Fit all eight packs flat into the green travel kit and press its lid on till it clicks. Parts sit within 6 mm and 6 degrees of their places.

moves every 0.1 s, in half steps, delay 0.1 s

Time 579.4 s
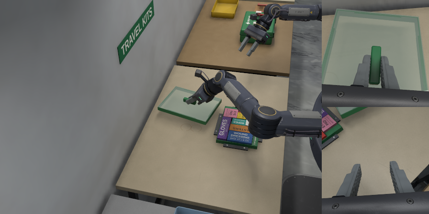C539 R588741639441570460445500583046e701710667 L520763580440570539555500584015e577714485

R502498498 L587498454500562500500
L587498454500562500500e526506404
L587498454500562500500e528522408
L585500454500560498500e527536422
L587500454502560498500e525552435
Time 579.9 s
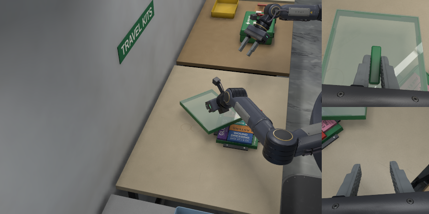C539 R588741639441570460445500583046e701710667 L543763568470570565591501542015e583715457

L589500454502562500500e526560441
L587502454502562500500e521562456
L584506457502560500500e519558468
L578506460502554500500e516550477
L561506467500542500500
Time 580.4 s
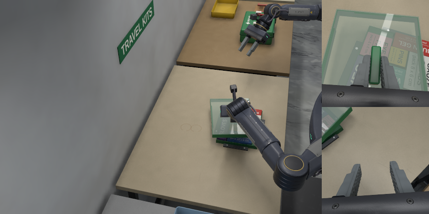C539 R588741639441570460445500583046e701710667 L565764557508569572599500488015e590729443

L541502479500528498500
L522502488500514498500
hold
L502498498500502500500
hold
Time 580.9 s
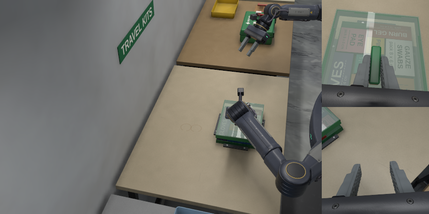C539 R588741639441570461445500583046e701710667 L573765553521569569596500471015e591734441

hold
L502504502
L502510502
L502512500
L500510498
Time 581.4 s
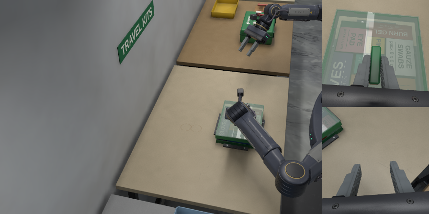C539 R588741639441570461445500583046e701710667 L573766553522569569596500471015e591735441

L502508498
L502506500
L502506500
L500506498
L500506498
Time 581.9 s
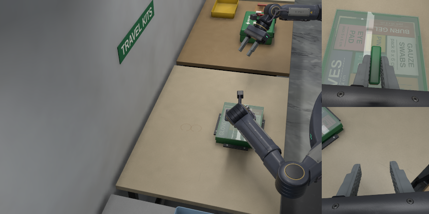C539 R588741639441570461445500583046e701710667 L573769553522569569596500471015e591736441

L502506500
L502506500
L502506498
hold
hold
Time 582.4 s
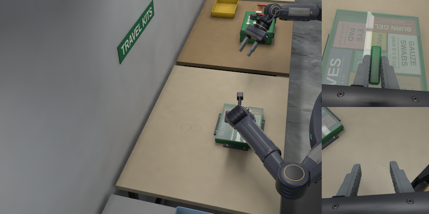C539 R588741639441570461445500583046e701710667 L573771553521569569596500471015e591737441

hold
L502508500500500500500
L502516500498500500500
L502522500
L502528500
L502532500496500501500
